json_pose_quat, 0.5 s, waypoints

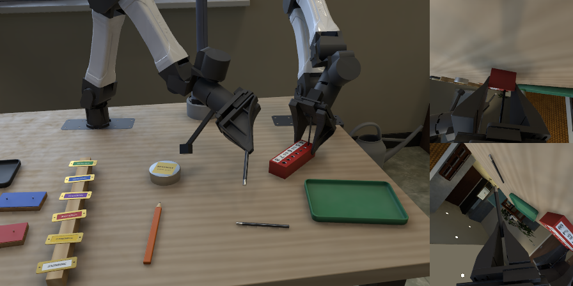R 393 88 98, 72 64 -27, -54 28 -79, 7. L 261 245 23, 53 -51 -67, 69 73 -1, 44. Camera 1116 -4 502, -88 3 -48, 4 100 0
{"right": {"position": [0.393, 0.088, 0.098], "rotation": [0.600, -0.595, 0.530, -0.073], "gripper": 0.007}, "left": {"position": [0.261, 0.245, 0.023], "rotation": [0.374, 0.337, 0.850, -0.152], "gripper": 0.044}}

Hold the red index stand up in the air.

{"right": {"position": [0.401, 0.145, 0.135], "rotation": [0.499, -0.442, 0.743, 0.063], "gripper": 0.000}, "left": {"position": [0.270, 0.244, 0.049], "rotation": [0.364, 0.369, 0.839, -0.165], "gripper": 0.034}}
